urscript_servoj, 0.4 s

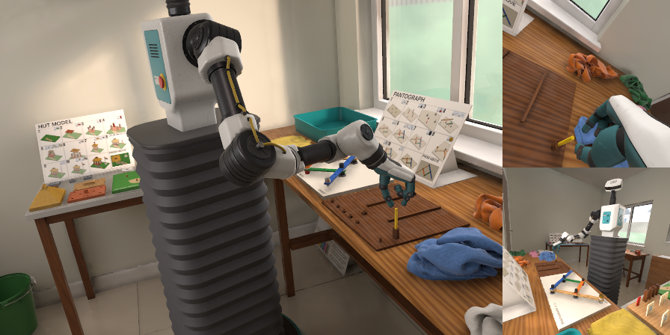R joints -25 45 113 10 -58 56, 348 -443 122, 0 0 -100, 88 -48 0, 8, tips 15 30 124, 15 63 125, 6 44 75, -10 40 66, -21 39 60. Torso joints 443. Base. Camera -428 -1197 634, 41 85 -34, 87 -47 -12
servoj([-0.4282, 0.7884, 1.9715, 0.1798, -1.0145, 0.9694])
rq_move(233)
set_thumb([0.015, 0.030, 0.124])
set_index([0.015, 0.063, 0.125])
set_middle([0.006, 0.044, 0.075])
set_ring([-0.010, 0.040, 0.066])
set_little([-0.021, 0.039, 0.060])
set_torso([0.443])
set_base([0.000, 0.000, 0.0000])

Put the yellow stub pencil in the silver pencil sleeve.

servoj([-0.3571, 0.6205, 1.8521, 0.1083, -0.9649, 0.8413])
set_thumb([0.014, 0.030, 0.124])
set_index([0.015, 0.064, 0.125])
set_middle([0.006, 0.043, 0.074])
set_base([0.000, 0.000, -0.0003])
